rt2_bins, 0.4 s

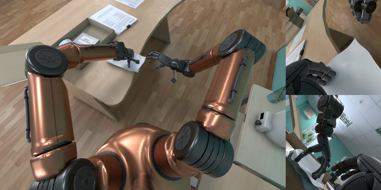R 526 -206 784, 49 59 -64, 41 49 77, 66, tips 12 0 105, 17 79 105, 3 79 105, -10 80 102. L 590 -88 762, 2 -1 -100, -89 46 -2, 66, tips 13 0 104, 17 -79 105, 3 -79 105, -11 -79 102. Camera 40 -16 1401, 43 -12 -90, -26 -97 0

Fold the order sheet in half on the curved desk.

0 128 128 128 128 128 128 46 128 128 128 128 128 128 128 128 128 128 128 128 132 135 128 128 129 124 52 128 128 128 128 128 128 128 128 128 128 128 128
